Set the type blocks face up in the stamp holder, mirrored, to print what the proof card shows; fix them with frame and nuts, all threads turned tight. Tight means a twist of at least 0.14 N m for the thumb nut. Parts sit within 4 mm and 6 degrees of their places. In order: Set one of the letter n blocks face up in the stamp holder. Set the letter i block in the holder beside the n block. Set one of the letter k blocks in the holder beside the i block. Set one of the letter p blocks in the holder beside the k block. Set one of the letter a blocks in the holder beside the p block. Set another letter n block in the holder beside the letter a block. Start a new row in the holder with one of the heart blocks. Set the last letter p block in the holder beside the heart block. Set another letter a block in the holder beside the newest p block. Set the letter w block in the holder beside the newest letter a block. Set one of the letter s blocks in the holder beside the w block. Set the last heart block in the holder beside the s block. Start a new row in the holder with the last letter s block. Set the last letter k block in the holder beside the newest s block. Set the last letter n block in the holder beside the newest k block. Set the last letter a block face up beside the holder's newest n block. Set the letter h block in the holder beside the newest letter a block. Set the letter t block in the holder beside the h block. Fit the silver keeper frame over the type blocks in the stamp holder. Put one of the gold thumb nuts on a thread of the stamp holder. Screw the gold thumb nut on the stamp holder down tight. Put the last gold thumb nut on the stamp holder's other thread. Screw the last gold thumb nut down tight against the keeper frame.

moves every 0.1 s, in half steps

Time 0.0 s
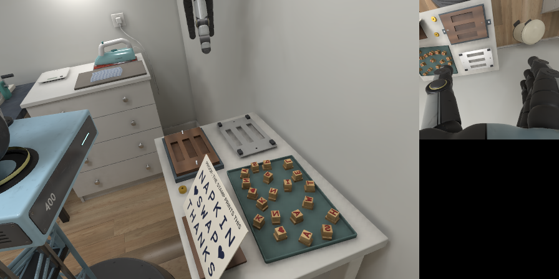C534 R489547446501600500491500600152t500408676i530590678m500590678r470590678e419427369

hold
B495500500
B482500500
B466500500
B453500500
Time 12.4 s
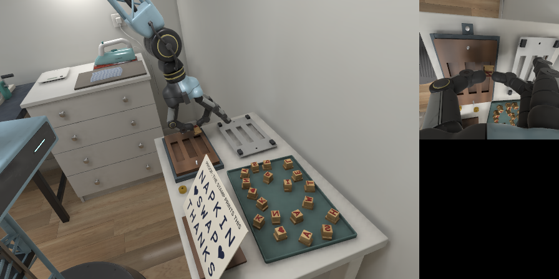C534 R475609425518598506593481531010t500481658i530599675m500515660r470599675e408443393

R500500500
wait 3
R498514498502498502500
R498526498502498504500
R500526498502500504500
R498514502502500502500
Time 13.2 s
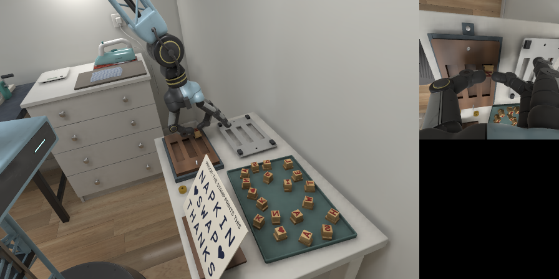C534 R475613425516598507593483531010t500481658i530599675m500515660r470599675e412445393

R494506500
R494504498
R498504500497500508500
R502504502495500516500
R506506503494500521500
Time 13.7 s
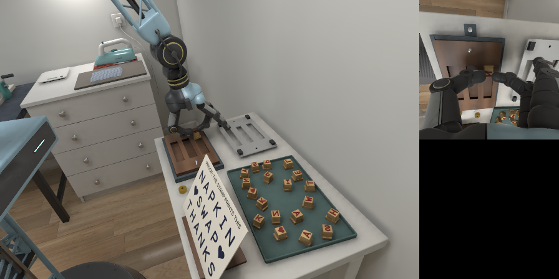C534 R474614425511599505594488531010t500482658i530599675m500515660r470599675e415447393

R506506503494500521500e534520497
R504506504m500489495
R502508502499500506500
R498506502
hold
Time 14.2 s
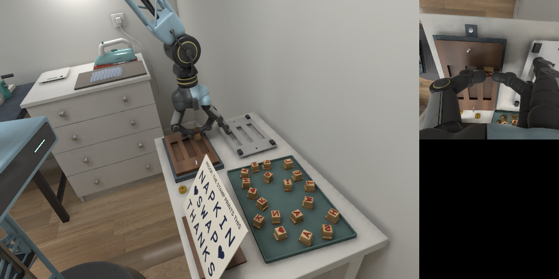C534 R475616425501600502595498532010t500482658i530599675m500515660r470599675e420450393

hold
R500500500
hold
hold
hold
R500500500
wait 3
Rt500505497m500492496
R500502502t500502499m500498499
R498502502t500499500m500501500
hold
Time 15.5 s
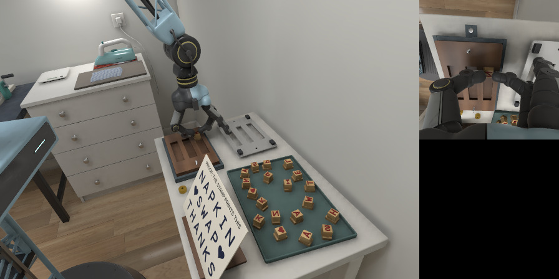C534 R475616425501600502595498532011t500482658i530599675m500515660r470599675e420450393

Rt500498500m500501500
R500502500t500498500m500502500
Rt500496500m500504500
Rt500497500
Rt500498500i500508495r500508495
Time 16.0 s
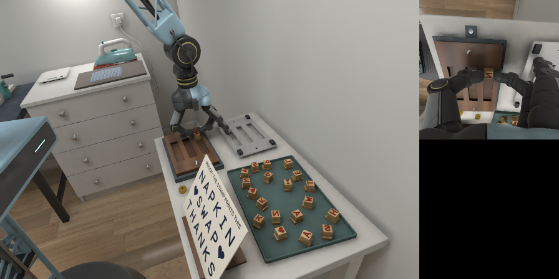C534 R475616426501600502595498532018t500478658i530599675m500520660r470599675e420450393

Ri500514491r500514491
Ri500519487r500519487
Ri500516489r500516489
R500498500t500501500i500512491r500512491
R500496500
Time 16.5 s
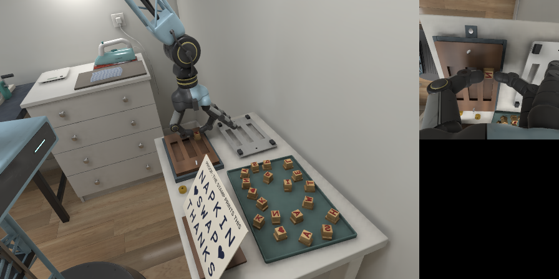C534 R475616425501600502595498531019t500478658i530621660m500520660r470621660e420450393

R500492500i500503497r500503497
R500480500
R502470498i500502498r500502498
R507462491500496500500i500504496r500504496
R516466481500490500500m500499500
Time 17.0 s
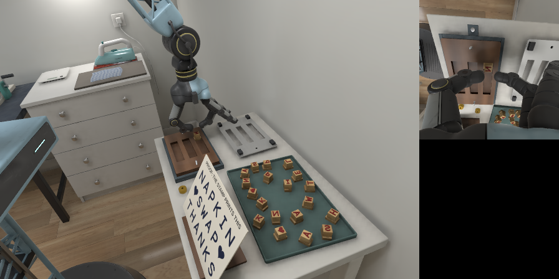C534 R476610425501600502594498533018t500478658i530622660m500520660r470622659e417447390

R539478461500478500500
R559494437500466500500
R578502419500458500500i500503497r500503497
R583500411500454498500
R589498406500452498500i500503497r500503497
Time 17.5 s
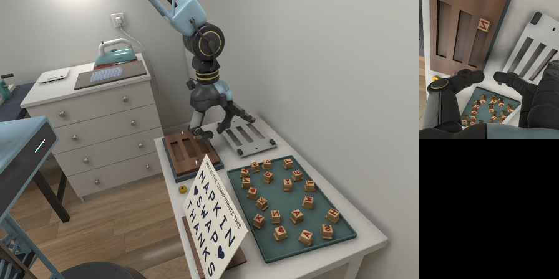C534 R493608407501600502578498563018t500478658i530621660m500519660r470621660e427447378

R590500404500450498500
R594500402500448498500
R594500400500448498500i500503497
R594498398500448498500r500503497
R594500400500448498500
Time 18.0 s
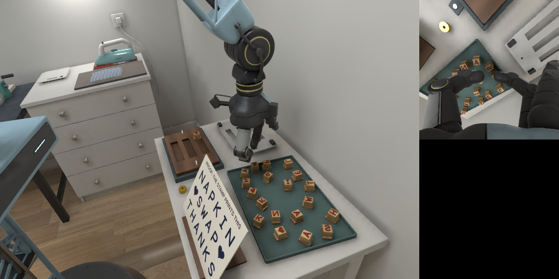C534 R514608384501600502545498589018t500478658i530620661m500519660r470621661e441452358

R588500404500450498500i500503497
R583502411502452498500r500503497
R565512432502464498500i500503497
R542522454500478498500i500503497r500503497
R520524480500488498500i500503497r500503497
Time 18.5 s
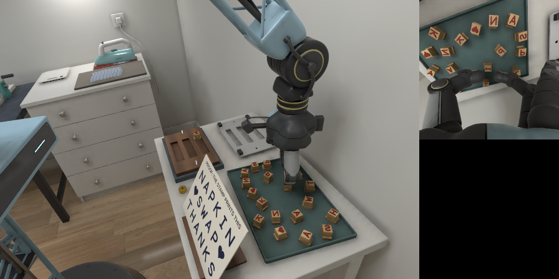C534 R533611364500600502510498600018t500478658i530618663m500519660r470618663e452461342

R507518493i500503497r500506495
R500510498
Rr500507493
Rr500503497
Rr500502498
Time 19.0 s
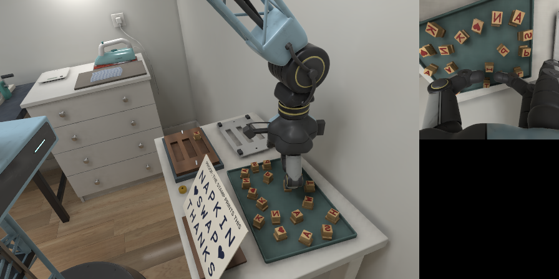C534 R533613364501600503509497600018t500478658i530616665m500519660r470622659e453462341

hold
Rr500505496
hold
Rr500502498
hold
hold
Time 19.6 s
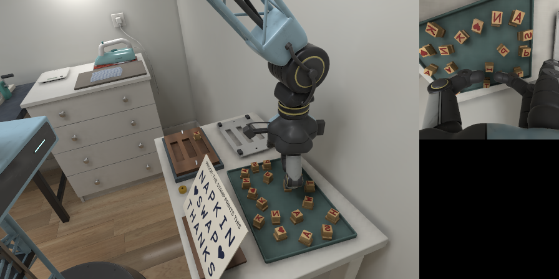C534 R533613364501600503509497600018t500478658i530616665m500519660r470625656e453462341

R500518502
R500534504
R500536504
R502520502
R500508500
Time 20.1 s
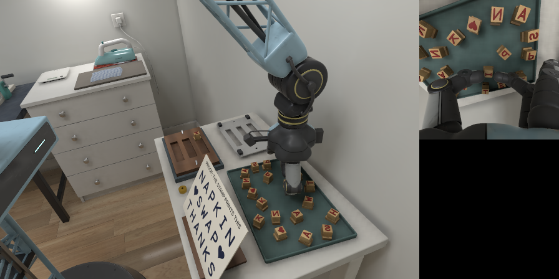C534 R533619365501600503509497600018t500478658i530616665m500519660r470625656e456466342

R500506500t500502500i500509492m500498500
R500504500t500505500m500495500
Rm500495500
Rt500504500m500496500
Rt500500499i500505496m500497498r500499501
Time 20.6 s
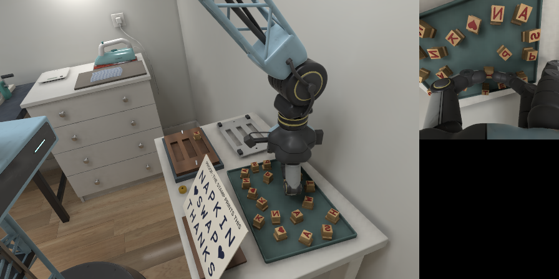C534 R533620365501600503509497600011t500482658i530620661m500516661r470625656e457466342

Rt500503498i500502499m500493496r500494505
Rt500505496i500497503m500489493r500493506
Rt500506496i500491507r500493506
R500496500t500507496i500490508m500488494r500492506
R500482500i500492506r500492506
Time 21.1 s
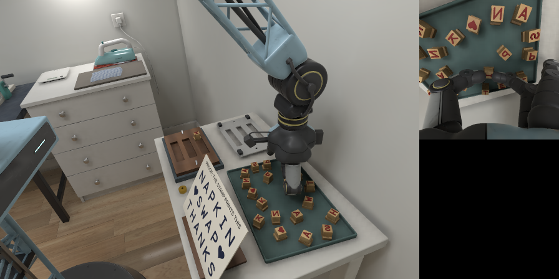C534 R533619365501600503509497600011t500481658i530614666m500515660r470615665e457466342

R498462500i500492505r500492506
R496442502500502500500t500508496i500496503r500492505e470466506
R491432509500504500500i500496503r500492505
R474448526502514500500i500495503r500493504
R454472546504528500500i500499500r500493504
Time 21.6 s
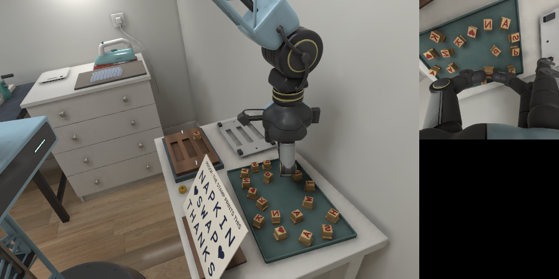C534 R531607367502600503513497599010t500481658i530606671m500515660r470605672e449458343

R429494570504542500500
R413498585506550500500i500498501r500495502
R403500594506554500500i500495503m500489495
R403500592506554498500t500507496i500494503r500497501
R407500590506552498500r500497501
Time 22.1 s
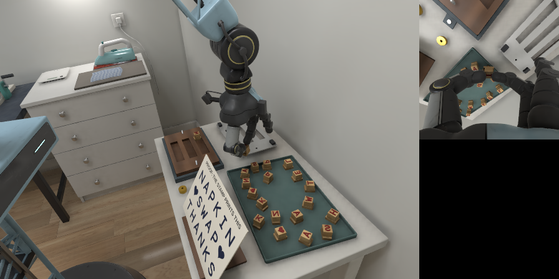C534 R508606390507600507557490581010t500482658i530601674m500515661r470597675e436448358

R413500584506548498500i500497501r500497501
R420500575504544498500i500496502m500490494
R424500572504542498500i500496502m500490495e450480550
R426500572504542496500t500506496i500496502e455482540
R429500568502540496500e455486540
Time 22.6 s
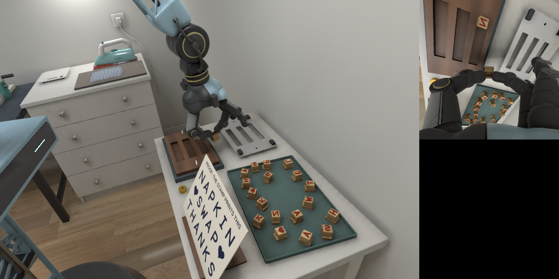C534 R488606409513599508584485552010t500482658i530596676m500515661r470595676e423442372

R431502568502540496500m500491495e452490548
R439506559502534496500e456496550
R453512544500526496500e468502549
R474516524500514498500e483506536
R489514511500506500500e496506520
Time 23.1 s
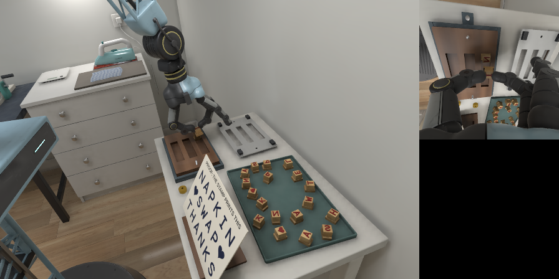C534 R476608421517598505593482532010t500482658i530595676m500515661r470595676e413442383

R498508500e503504508
Re502502500
hold
R500500500
hold
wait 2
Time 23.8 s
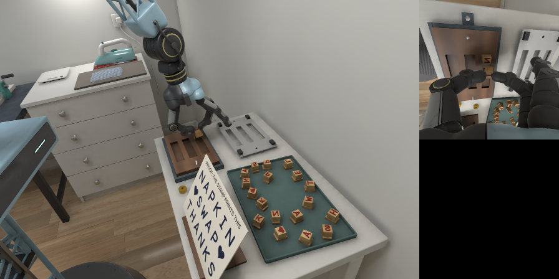C534 R476609421517598505593482532010t500482658i530595676m500515661r470595676e414442384

hold
R498514500504502500500
R498528502508500499500
R498530500506500501500
R498518500
R494508500
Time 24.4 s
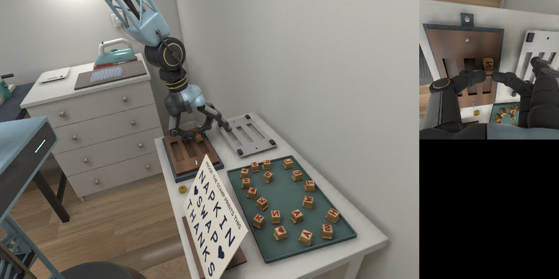C534 R476614421517598508593481530010t500482658i530595676m500515661r470594676e418445384

R494502499
R498502498499500508500
R502502500495500516500
R506506503494500521500
R504506506494500521500t500507496m500489495
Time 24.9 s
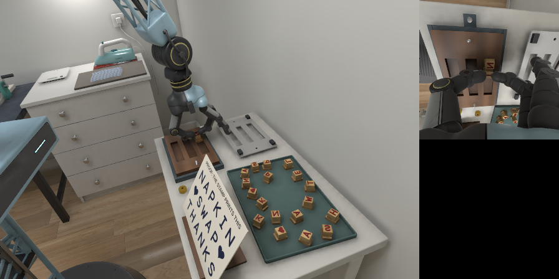C534 R476615421508600505595490531010t500482658i530595676m500515660r470594676e422446382

R502508504495500514500m500489494
R502508502
R500506502
hold
R500504500
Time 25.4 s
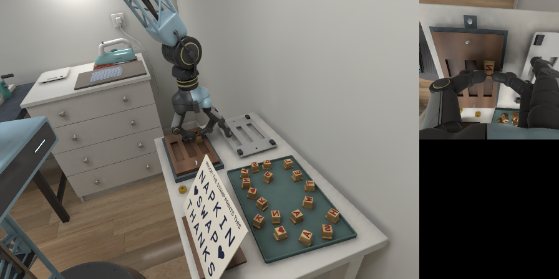C534 R476616422502600503595497531010t500482658i530595677m500515660r470594676e426449382

hold
R500500500m500488494
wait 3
Rt500506497m500490495
R500502500t500503499m500496498
R500504500t500499500m500500501
Rm500501500
hold
Rt500498500m500502500
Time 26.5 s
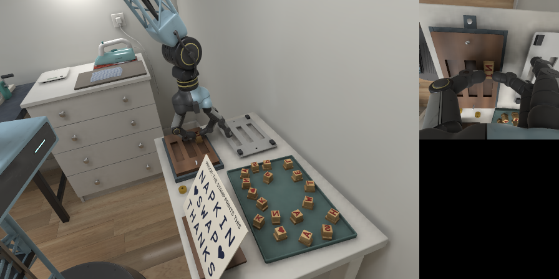C534 R476616422502600503595497531012t500481658i530595677m500516660r470594676e426449382

Rt500497500m500503500
Rt500496500m500504500
Rm500503500
Rt500499500i500514492r500514493
Ri500520488r500517491
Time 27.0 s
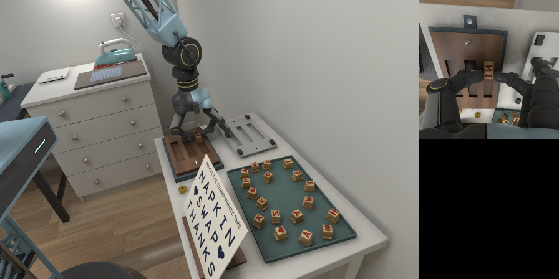C534 R476617422502600503595497531020t500477658i530598675m500520661r470597675e426449382

Rt500501500i500520487m500499500r500520488
Ri500515489r500517488
R500498500i500511492r500513490
R500494500
R500484500i500504497r500504497
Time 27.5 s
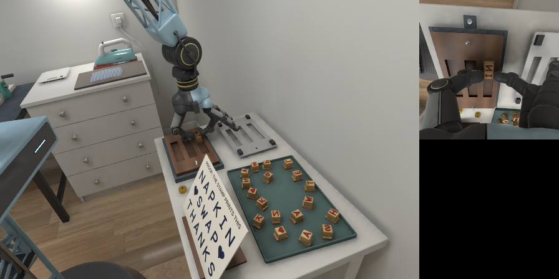C534 R476616422502600503595497531018t500478658i530623658m500519660r470622659e426449382

R500470498r500502498
R503462494500502500500i500501499r500501499
R507460485500508500500
R521474460500520500500r500504496
R537488435498532500500
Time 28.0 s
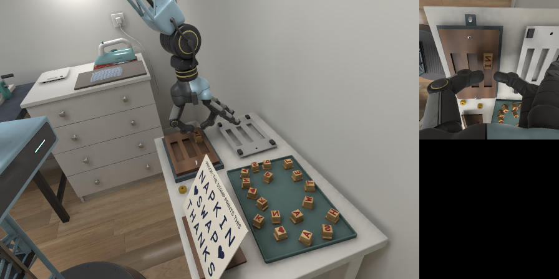C534 R478608418503600503597497525018t500478658i530623658m500519660r470621660e422444378

R553498407498542500500i500502498
R559502393498550502500
R563502384498556502500
R565500382498556502500
R565500384498556500500
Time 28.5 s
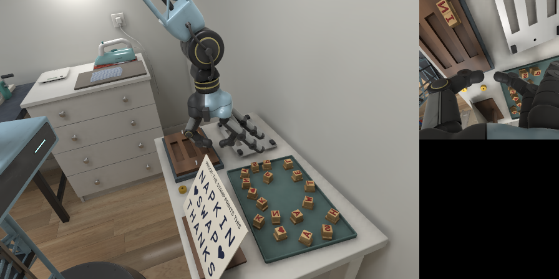C534 R492608392502600501598498481018t500478658i530623659m500519660r470622660e427445370

R565500382498556500500
R565500382498556500500
R565500384498556500500
R559502389498552502500
R556504399500548502500
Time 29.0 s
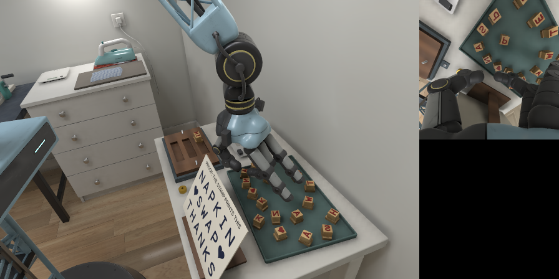C534 R507608365501600499580499440018t500478658i530623659m500519660r470622660e436449362

R544512422500536500500
R530522447498524498500
R512526477498512500500
R505520494
R500510498
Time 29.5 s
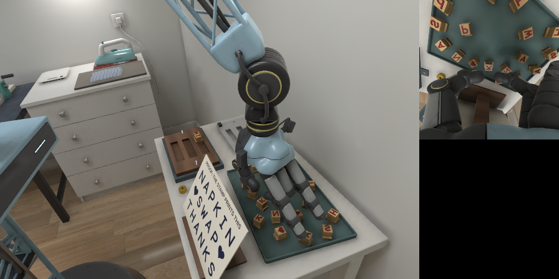C534 R515613350500600499563499422018t500478658i530623659m500519660r470622660e443454359

R498504500500500498500
hold
R500500500
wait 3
R502516500
R502528498
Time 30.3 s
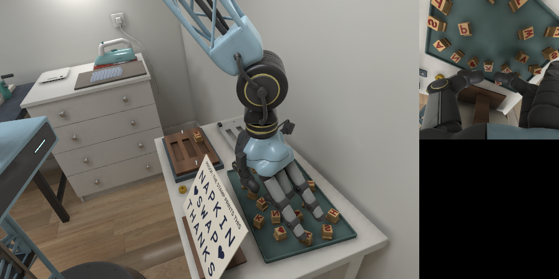C534 R515614350501600499563499422018t500478658i530623659m500519660r470622660e443455359

R502530498
R500518500
R498510500
R500508500t500502500i500502498m500498500r500503497
Rt500505500m500494500
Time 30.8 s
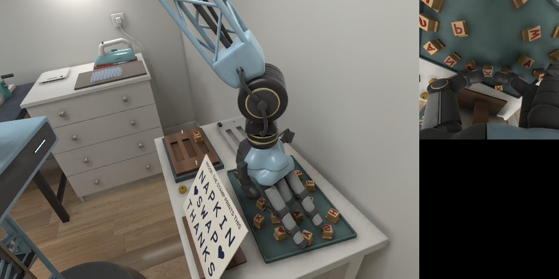C534 R515619350501600499563499422018t500478658i530623659m500519660r470622660e446457359

hold
Rt500504500m500496500
Rt500500499m500498498r500503497
Rt500502498i500500499m500495497r500501499
R500498500i500497502m500494496r500498501
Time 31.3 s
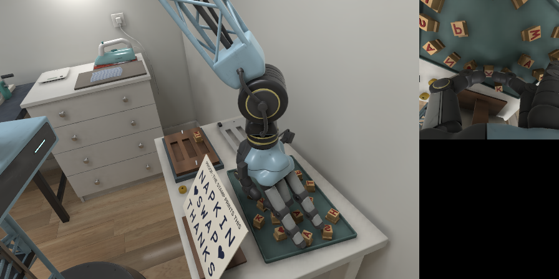C534 R515619350501600499563499422011t500481658i530621660m500515660r470620661e446458359

R500482500t500505498i500496503m500493497r500497502
R498462500i500497502m500492496r500497502
R496442502500498500500t500506497i500499501r500499501
R495434510498494500500i500500499m500490496r500501500
R484450529498484498500t500507496i500501499m500490495r500501500
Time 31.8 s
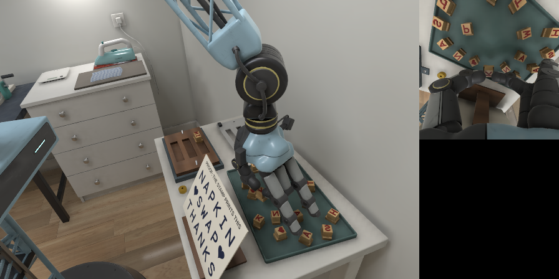C534 R515609350501600499564499423010t500481658i530612668m500515660r470612667e440452359

R468474555498472498500i500499501m500489495r500499501
R452494580496458496500t500508496i500492505m500488494r500497502
R444498599496448494500
R435500612496442494500i500495503m500489494r500497502
R433500612496442494500t500507496i500495503r500496502
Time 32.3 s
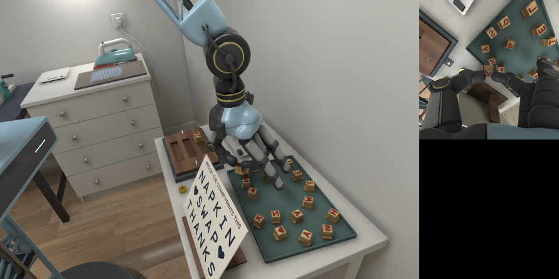C534 R503606371506600497588493453010t500481658i530605672m500514661r470609669e429445366

R433502612498442494500i500495503m500490495r500496502
R435500612498442494500i500496502r500496502
R435500610500442494500r500495503
R437500610500442494500i500498501m500491495r500494503
R438500601501446494500t500506496i500498501
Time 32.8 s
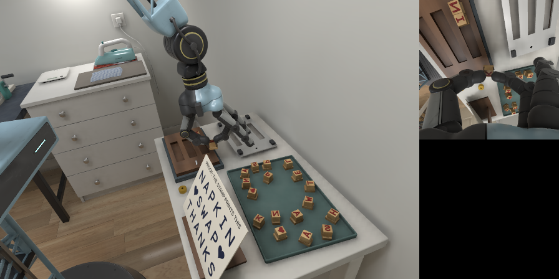C534 R487606400513599499599487503010t500481658i530600674m500514661r470602673e419441375

R445502593502450494500
R459508568502464496500r500496501
R474514544502478498500
R490516519502490500500i500498500r500496501
R496512504
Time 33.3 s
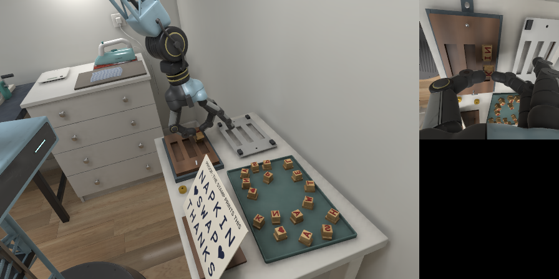C534 R478608416516599504594484531010t500481658i530598675m500515661r470595676e416442380

Ri500498501r500499501
R500502500i500498501
hold
hold
hold
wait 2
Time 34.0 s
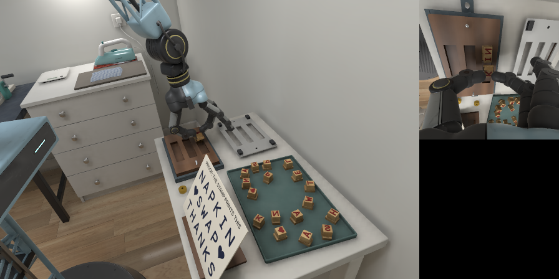C534 R478609416515599504594484531010t500481658i530595676m500515661r470594676e416442380

R500512500502500500500
R500524502504502500500
R500526502
R498516502
R494508499
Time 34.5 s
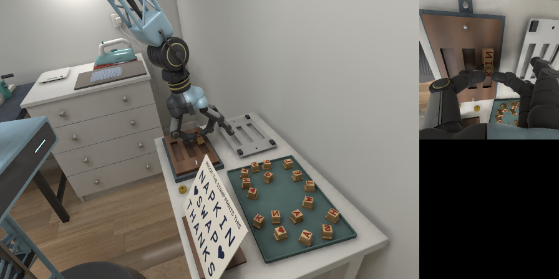C534 R477614416516599506594483530010t500481658i530595676m500515661r470594676e419444381

R494504497500500502500
R498502500499500508500
R502504502495500516500
R506506503494500521500
R506506503494500521500t500507496m500490496
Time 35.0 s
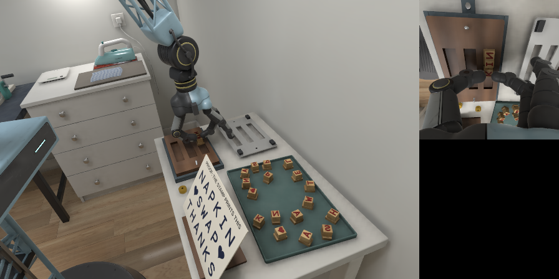C534 R477615416505600502595495530010t500481658i530595676m500515660r470594676e424446380

R504508504497500514500
R502508502
R500506502
hold
hold
Rt500503498m500495498
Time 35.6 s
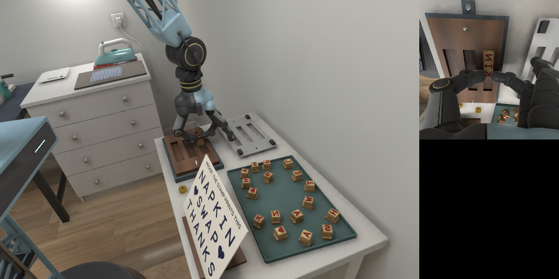C534 R478616417500600502595499530010t500481658i530595676m500515661r470594676e428449379

Rt500501500m500499500
Rt500499500m500501500
hold
Rt500498500m500502500
Rt500498500m500502500
Rt500495500m500505500
Rt500497500i500504498r500504498
Rt500499500i500516491r500516491
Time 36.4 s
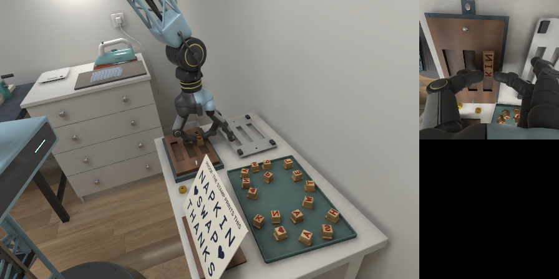C534 R478616417500600502595499530020t500477658i530597675m500520661r470596676e428449379

Ri500520489m500501500r500520489
Ri500520488m500500499r500520488
Ri500515489r500514490
R500498500t500501500r500509492
R500496500r500506495
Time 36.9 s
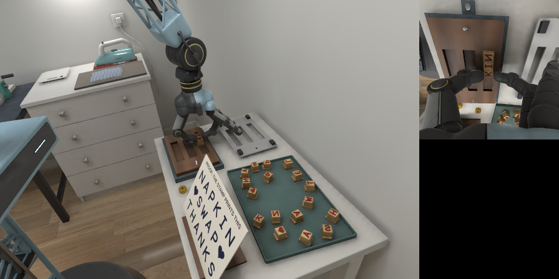C534 R478616417500600502595499530019t500478658i530620661m500520660r470621660e428449379

R500488500i500505496r500504496
R498474498
R500464498500504500500
R505460494500510500500
R515470487498524500500r500503497
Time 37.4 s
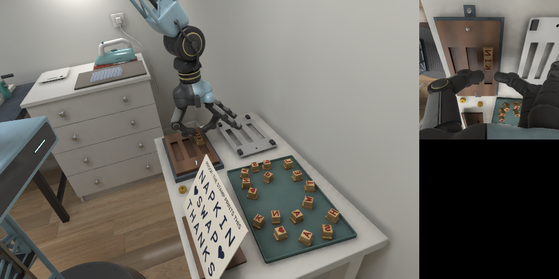C534 R478609416501600502597499525019t500478658i530625657m500520660r470619662e424445377

R528486474498544500500r500503497
R539496463500564500500r500503497
R548500452500580500500r500503497
R554500447500590498500r500503497
R556500447498592498500r500504496
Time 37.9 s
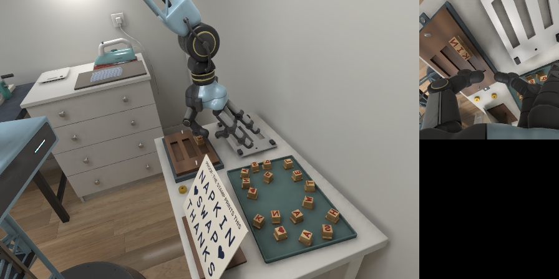C534 R490608405502600501592499461019t500478658i530625657m500520660r470616665e424446378

R554502447498592500500
R554502447498590500500r500506495
R556500447498590498500
R556500447498590498500
R556500445498592500500r500505496
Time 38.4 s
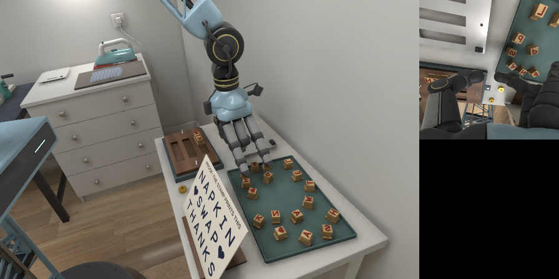C534 R504608391502600498534498406019t500478658i530625657m500520660r470618663e427450384

R556502445498592500500r500505496
R554502447496590500500r500505496
R554502447496590500500r500504496
R554502447498588500500
R552504452498582500500
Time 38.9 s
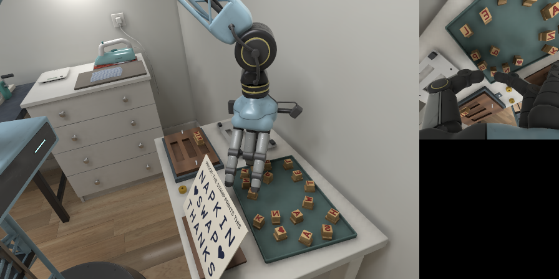C534 R518608377499600497456497410019t500478658i530625657m500520660r470624658e434459390

R541510461498566500500
R528522474498546500500
R515526485500526498500
R505524494500510498500
R502514498
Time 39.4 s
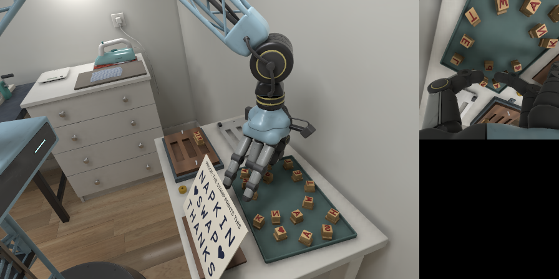C534 R523613373498600497431497428019t500478658i530625657m500520660r470624657e440467393

hold
hold
hold
hold
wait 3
R500514498
